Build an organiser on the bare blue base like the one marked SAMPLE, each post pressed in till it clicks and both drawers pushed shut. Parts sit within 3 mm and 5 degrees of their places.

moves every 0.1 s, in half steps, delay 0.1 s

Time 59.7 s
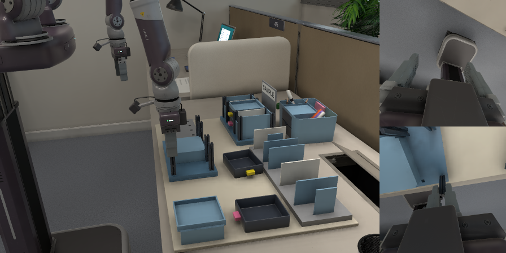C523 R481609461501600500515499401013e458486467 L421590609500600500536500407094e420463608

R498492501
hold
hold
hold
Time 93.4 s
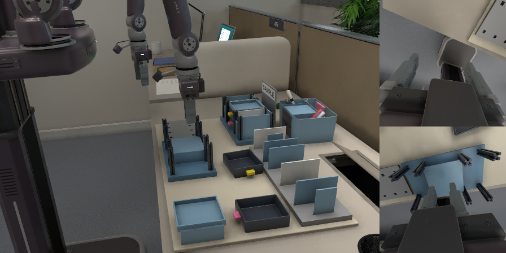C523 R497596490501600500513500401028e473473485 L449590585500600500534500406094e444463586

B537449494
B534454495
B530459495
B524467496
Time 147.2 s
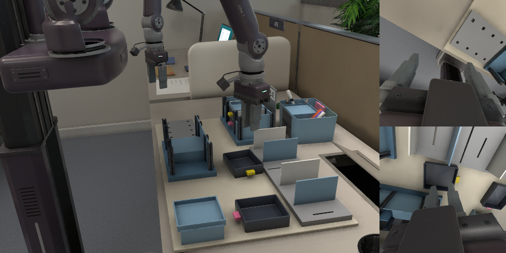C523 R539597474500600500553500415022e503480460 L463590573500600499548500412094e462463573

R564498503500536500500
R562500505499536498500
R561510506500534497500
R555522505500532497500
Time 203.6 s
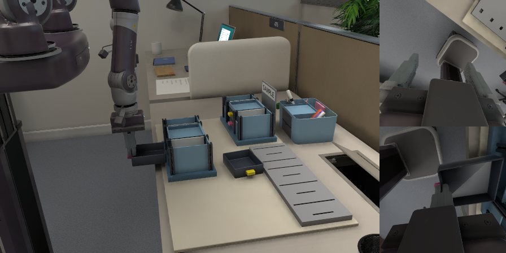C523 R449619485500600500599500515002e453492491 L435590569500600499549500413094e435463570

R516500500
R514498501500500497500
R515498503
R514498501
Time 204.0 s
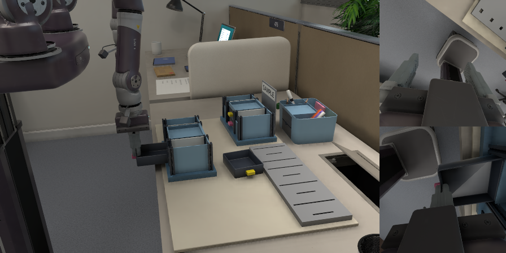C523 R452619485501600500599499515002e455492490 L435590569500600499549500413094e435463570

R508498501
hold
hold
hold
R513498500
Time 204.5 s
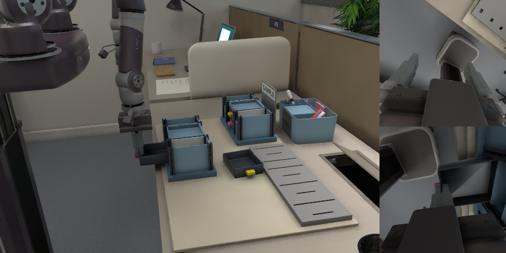C523 R454619486501600500599499515002e456492489 L435590569500600499549500413094e435463570

R528498502
R537500503
R538500504
R541498504
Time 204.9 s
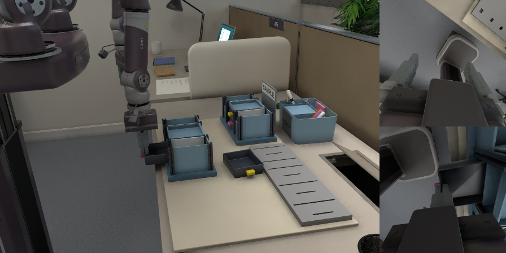C523 R459619486501600500599499515002e459492487 L435590569500600499549500413094e435463570

R541498504
R538498504
R530498504500500500500
R517498501
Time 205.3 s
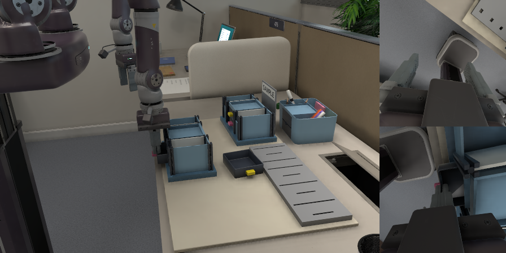C523 R468619488501600500599499515002e464492484 L435590569500600499549500413094e435463570

hold
hold
hold
hold
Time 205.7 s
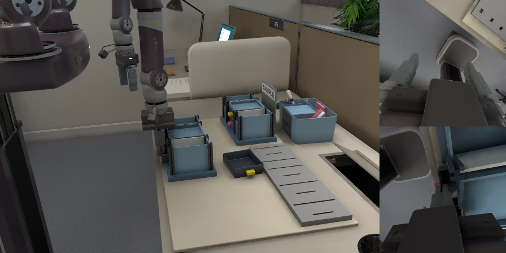C523 R471619488501600500599499515002e465492483 L435590569500600499549500413094e435463570

hold
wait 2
R499500496500500500512
hold
R499498498
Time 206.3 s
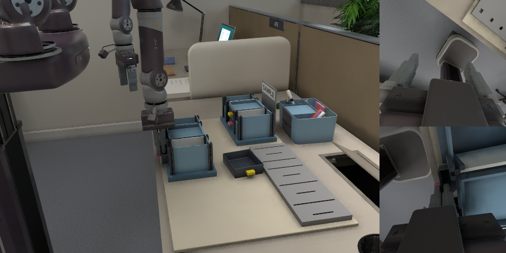C523 R471619488501600500599499515014e465492483 L435590569500600499549500413094e435463570

hold
hold
hold
R499484498
R495472497
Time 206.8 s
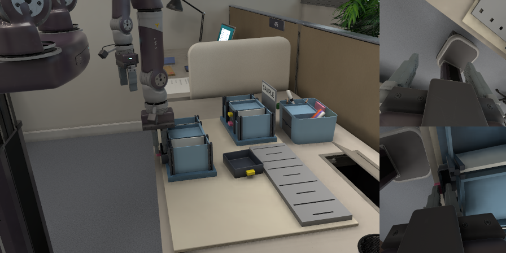C523 R470619488501600500599499515014e465492483 L435590569500600499549500413094e435463570

R478478496
R459492493
R457504493
R462514493
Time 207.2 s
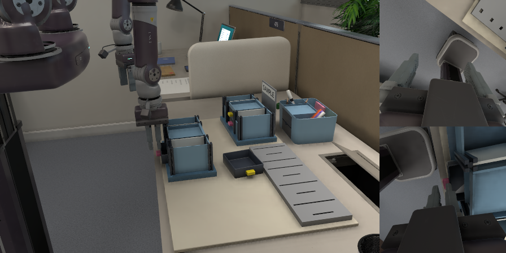C523 R465615487501600500599499515014e463488484 L435590569500600499549500413094e435463570

R482526497
R502532499
R520522499
R531508502
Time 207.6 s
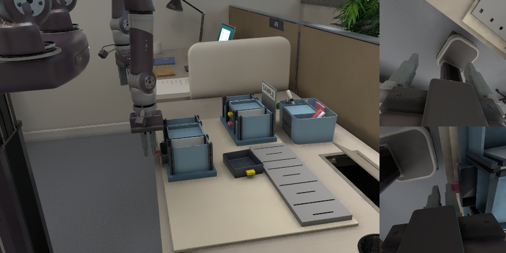C523 R463621487500600500599500515014e461493486 L435590569500600499549500413094e435463570

R532500504
R527498503
R517498501
hold
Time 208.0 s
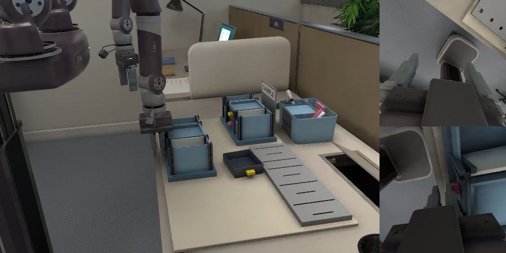C523 R469622488500600500599500515014e464495484 L435590569500600499549500413094e435463570

hold
hold
R489486496
R479470494
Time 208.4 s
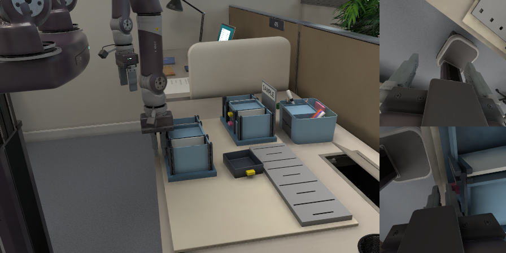C523 R469621488501600500599499515014e465495483 L435590569500600499549500413094e435463570

R482444494
R493422495500502500500
R510410494498508501500
R526414488498516501508
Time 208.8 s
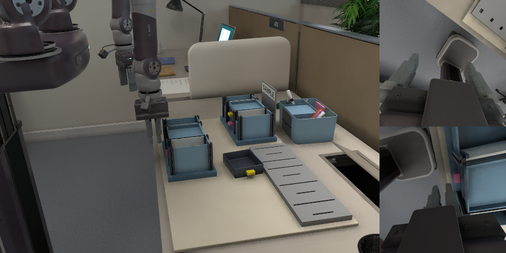C523 R467608487501600500599499514014e462484483 L435590569500600499549500413094e435463570

R539442484500524500500
R547474481500530500500
R543492479498530501500
R535496483498524501500
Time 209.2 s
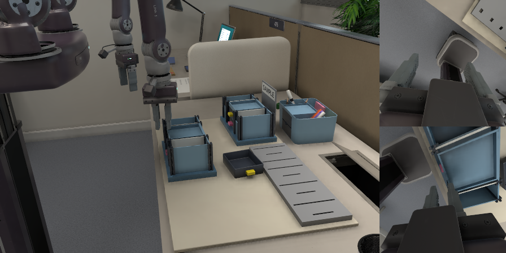C523 R476598484500600501600500495022e465472476 L435590569500600499549500413094e435463570

R529498485499518498500
R528498486499518498500
R535498483500524500500
R548498479502530499500
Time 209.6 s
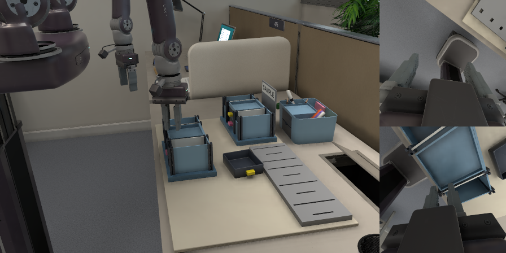C523 R483598481500600499598500480022e469473472 L435590569500600499549500413094e435463570

R558498476502534499500
R560498475500536500500
R558498476500538500500
R558498476499538498500
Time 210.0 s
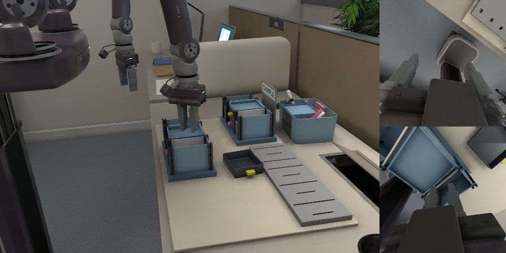C523 R495598476500600500590500456022e474474466 L435590569500600499549500413094e435463570

R558498476499536498500
R558498476500536500500
R558498476502538499500
R558498476500538497500
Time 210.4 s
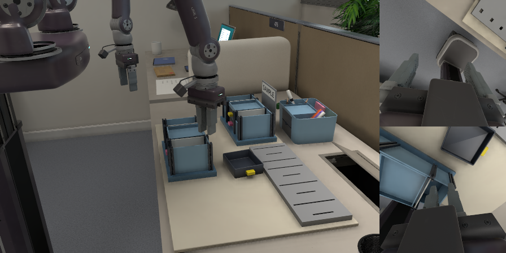C523 R508598471500600500574500433022e479477460 L435590569500600499549500413094e435463570

R557498474499536498500
R558498476500536500500
R557500477502536499500
R558500476500538497500
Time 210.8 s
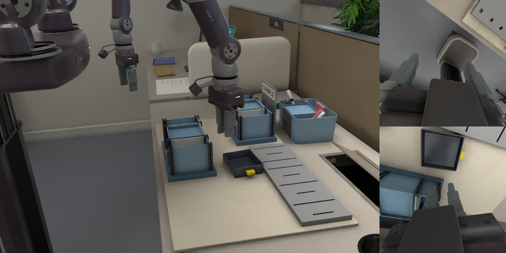C523 R521597466500600500553500415022e483482455 L435590569500600499549500413094e435463570

R556514476499536498500
R550536478500532500500
R538554483502524499500
R521564490500514497500
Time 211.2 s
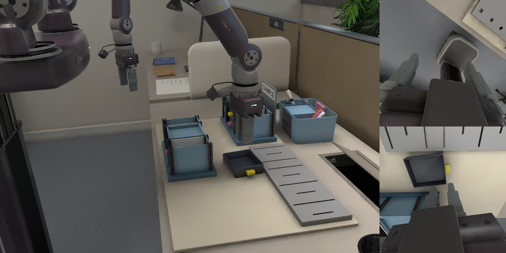C523 R533603462500600500530500404022e487491451 L435590569500600500549500413094e435463570

R507564496e510564499
R502554499e510552502 Le502500499
R497536500
R497514500
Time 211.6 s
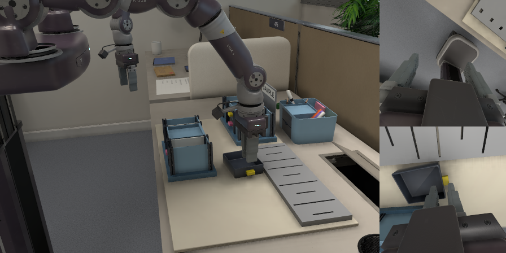C523 R535615461500600500526500403022e490505450 L435590569500600500549500413094e435463570

hold
hold
R499500498
R499512498
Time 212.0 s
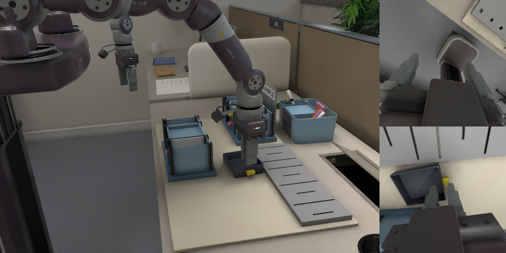C523 R535616461501600500526500403022e490507450 L435590569500600500549500413094e435463570

R499524498
R499528498
R499526498
R499516498
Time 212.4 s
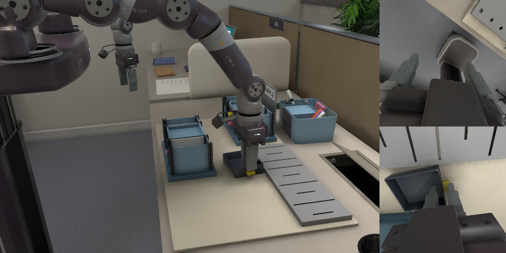C523 R535622461500600500526500403022e489511450 L435590569500600499549500413094e435463570

hold
hold
hold
R499498498500500500478
hold
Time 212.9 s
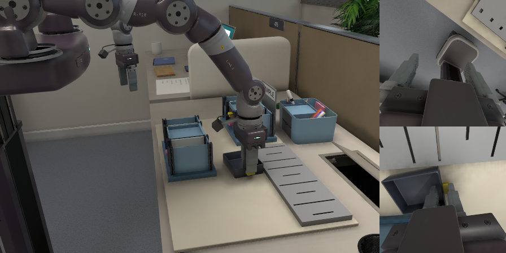C523 R535623461501600500526500403022e489514450 L435590569500600500549500413094e435463570

hold
hold
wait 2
R499474498
R499448498
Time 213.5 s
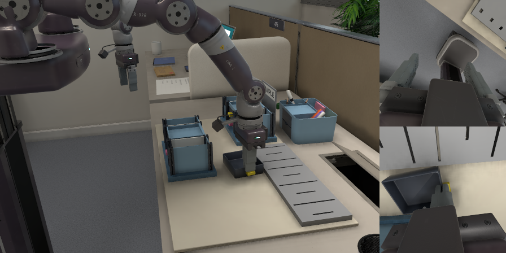C523 R535623461501600500526500403002e489514450 L435590569500600500549500413094e435463570

R497420500
R493404501500504500500
R487400506498514501500
R478412514500526503500
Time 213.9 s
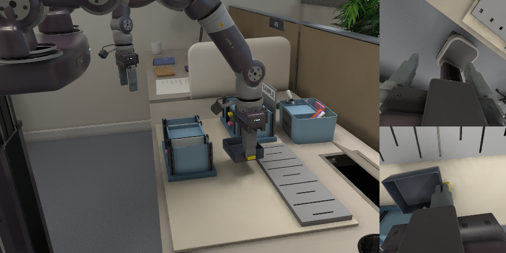C523 R535608461502600500525500403002e489498450 L435590569500600499549500413094e435463570

R470442521500534503500
R467474523501536502500
R464490523501538502500
R459492522500540500500
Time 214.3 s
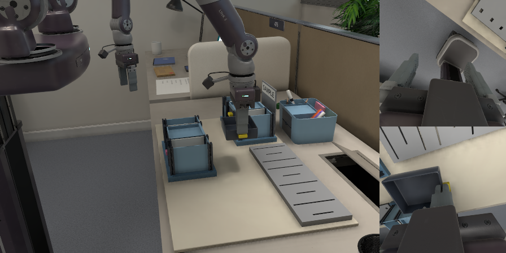C523 R529596465501600500503500400002e486484453 L435590569500600499549500413094e435463570

R455492521500538500500
R452492521501538502500
R449492520501538502500
R445494519500538500500
